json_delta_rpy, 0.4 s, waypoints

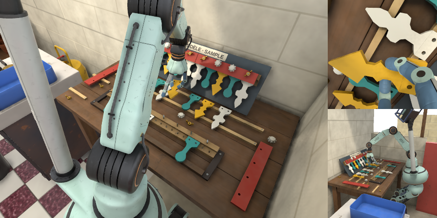R 454 166 87, -8 0 -100, 100 -1 -8, 70, tips 0 -95 141, 19 2 149, -10 11 148. Base. Camera -157 -234 676, 55 43 -71, 60 -80 -2

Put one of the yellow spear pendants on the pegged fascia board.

{"arm": {"position": {"x": -134.5, "y": 86.2, "z": 11.8}, "rotation": {"roll": 0.4, "pitch": 0.2, "yaw": 0.1}, "grip": 0.39, "thumb": {"thumb_x": 0.0, "thumb_y": 0.4, "thumb_z": 0.4}, "index": {"index_x": -16.9, "index_y": 0.1, "index_z": -5.7}, "middle": {"middle_x": 18.2, "middle_y": -5.6, "middle_z": -9.4}}, "base": {"forward": -0.1, "left": 0.2, "turn_left": 0.0}}
